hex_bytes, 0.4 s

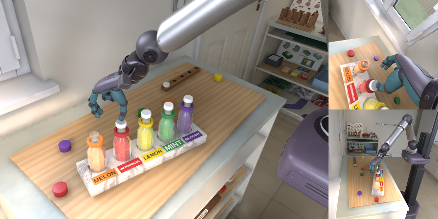R -119 456 568, 2 100 -1, -97 2 26, 50, tips 14 14 124, 24 79 125, 6 79 125, -10 40 66, -21 39 60. Base. Camera 1491, 4 60 80, 100 -7 0

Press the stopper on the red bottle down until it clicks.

6597E667880F7F68778447FA7E4800800800800800800800800800800800800800800800800
